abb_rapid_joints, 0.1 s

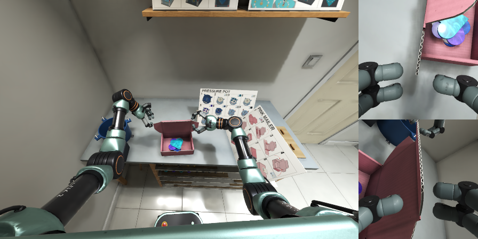R joints 17 11 84 79 -72 -40, 598 -105 1037, 39 88 -28, 60 -1 80, 29, tips 0 -24 129, 12 22 131, -12 22 130. L joints 42 2 65 29 -101 12, 638 141 1006, 8 -46 -88, -99 -10 -4, 29, tips 0 23 130, 12 -23 131, -12 -23 130. Torso joints 821. Base. Head -3 48. Camera 132 -6 1580, 67 -3 -75, -5 -100 0
T_ROB_R: MoveAbsJ [16.7,10.7,83.6,79.1,-71.7,-39.5], vmax, fine, tool0;
T_ROB_R: g_MoveTo 28.6;
T_ROB_R: Set_thumb [0.0,-23.7,129.3];
T_ROB_R: Set_index [11.5,22.2,130.7];
T_ROB_R: Set_middle [-11.5,21.8,130.2];
T_ROB_L: MoveAbsJ [41.8,1.5,65.1,29.4,-100.6,11.6], vmax, fine, tool0;
T_ROB_L: g_MoveTo 28.7;
T_ROB_L: Set_thumb [0.0,23.2,129.7];
T_ROB_L: Set_index [11.5,-22.5,130.7];
T_ROB_L: Set_middle [-11.5,-22.7,130.3];
Set_torso [820.7];
Set_base [0.0,0.0,0.0];
Set_head [-2.9,48.0];

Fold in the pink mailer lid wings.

T_ROB_R: MoveAbsJ [16.8,10.6,83.3,79.3,-71.7,-39.9], vmax, fine, tool0;
T_ROB_R: g_MoveTo 29.6;
T_ROB_R: Set_thumb [0.0,-23.7,129.9];
T_ROB_R: Set_index [11.5,23.2,130.2];
T_ROB_R: Set_middle [-11.5,21.7,130.1];
T_ROB_L: MoveAbsJ [41.9,1.5,64.9,29.4,-100.5,11.5], vmax, fine, tool0;
T_ROB_L: g_MoveTo 29.0;
T_ROB_L: Set_thumb [0.0,23.0,129.9];
T_ROB_L: Set_index [11.5,-22.4,130.7];
T_ROB_L: Set_middle [-11.5,-22.6,130.4];
